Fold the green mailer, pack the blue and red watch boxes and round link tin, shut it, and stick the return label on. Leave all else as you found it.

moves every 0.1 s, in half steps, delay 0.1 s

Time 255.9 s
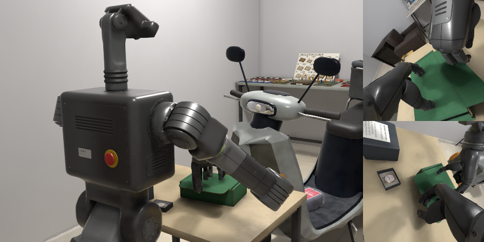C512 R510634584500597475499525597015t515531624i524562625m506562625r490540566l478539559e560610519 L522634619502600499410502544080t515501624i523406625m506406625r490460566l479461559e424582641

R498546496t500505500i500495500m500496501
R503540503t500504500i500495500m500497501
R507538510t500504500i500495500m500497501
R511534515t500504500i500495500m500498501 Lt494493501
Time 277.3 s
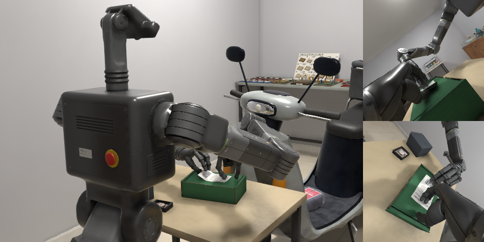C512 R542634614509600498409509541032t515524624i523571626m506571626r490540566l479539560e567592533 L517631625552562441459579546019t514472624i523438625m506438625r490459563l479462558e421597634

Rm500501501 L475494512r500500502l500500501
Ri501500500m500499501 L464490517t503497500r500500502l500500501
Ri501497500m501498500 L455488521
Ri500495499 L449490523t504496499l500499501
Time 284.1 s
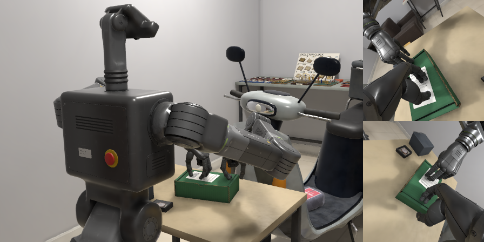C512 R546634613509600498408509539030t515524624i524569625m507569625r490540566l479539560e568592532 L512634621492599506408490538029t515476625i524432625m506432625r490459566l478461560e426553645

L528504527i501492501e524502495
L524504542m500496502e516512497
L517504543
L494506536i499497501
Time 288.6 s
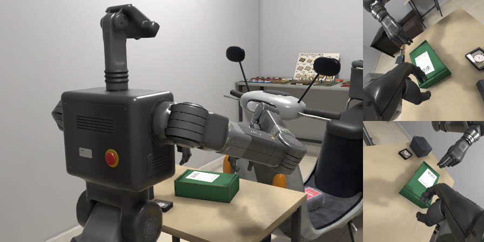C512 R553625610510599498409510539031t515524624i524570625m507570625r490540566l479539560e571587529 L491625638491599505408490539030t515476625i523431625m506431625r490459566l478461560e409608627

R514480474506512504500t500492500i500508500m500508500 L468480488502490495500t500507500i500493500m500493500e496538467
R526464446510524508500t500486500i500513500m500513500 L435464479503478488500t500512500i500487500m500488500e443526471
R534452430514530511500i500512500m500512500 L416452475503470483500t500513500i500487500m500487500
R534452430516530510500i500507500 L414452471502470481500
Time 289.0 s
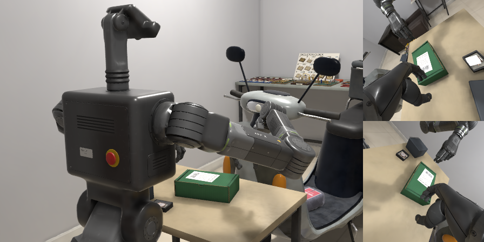C512 R558619601505600503415503552054t515512624i524582626m507582625r490540566l479539560e576587515 L480618635499600506403497525051t515486625i523420626m506420625r490459566l478461560e400615620

R535454433514530511500 L418454474502470481500
R533456437514528511500 L421458477501472484500
R521470460508518507500 L449472484500482491500
R508488483
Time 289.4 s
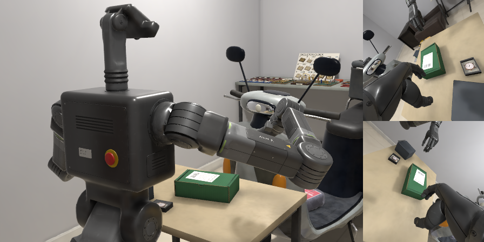C512 R564610588500599512426492567060t515510624i524584625m507585625r490540566l479539560e578585496 L465610630509599509401508507059t515490625i523416625m506416625r490459566l478461560e384616612

hold
R501502502500500500500 L502500504498500501500
hold
hold
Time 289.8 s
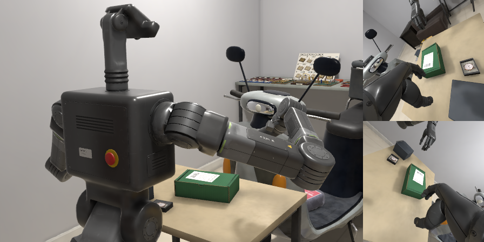C512 R564610588500599512427491568060t515510624i524584625m507585625r490540566l479539560e578585495 L465610630509599508401508506059t515490625i523416625m506416625r490459566l478461560e384616612

hold
R498498501
L500500500
R498498501 L501500502
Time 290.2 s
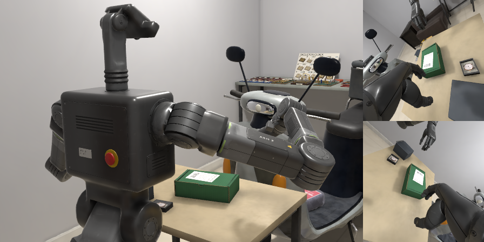C512 R564610588500599512427491567060t515510624i524584625m507585625r490540566l479539560e578585495 L465610630509599508401508506059t515490625i523416625m506416625r490459566l478461560e384616612

R498498501 L501500502
hold
hold
hold
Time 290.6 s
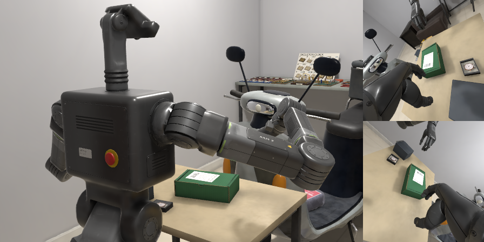C512 R564610589500599512427491567060t515510624i524584625m507585625r490540566l479539560e578585495 L465610631509599508401508506059t515490625i523416625m506416625r490459566l478461560e384616612

hold
hold
hold
hold
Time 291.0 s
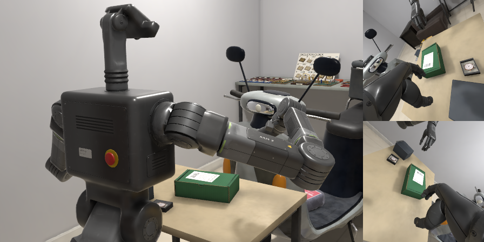C512 R564610589500599512427491567060t515510624i524584625m507585625r490540566l479539560e578585495 L465610631509599508401508506059t515490625i523416625m506416625r490459566l478461560e384616612

hold
hold
hold
hold
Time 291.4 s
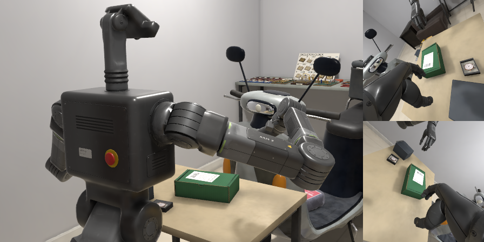C512 R564610589500599512427491567060t515510624i524584625m507585625r490540566l479539560e578585495 L465610631509599508401508506059t515490625i523416625m506416625r490459566l478461560e384616612

done
